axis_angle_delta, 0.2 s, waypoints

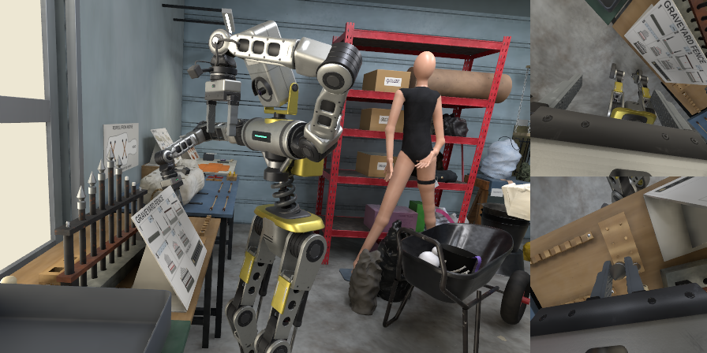R 272 -352 158, -26 21 -94, 64 77 -1, 20. L 357 188 505, 0 0 -100, 0 -100 0, 110. Base. Camera 733 966 541, -55 -82 -17, -83 55 7

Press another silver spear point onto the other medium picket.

right position: 2.0 1.2 4.9; rotation: 0.03 0.05 -1.00 7.3; gripper: 0.0
left position: 0.0 0.0 0.0
base: 0.0 0.0 0.0
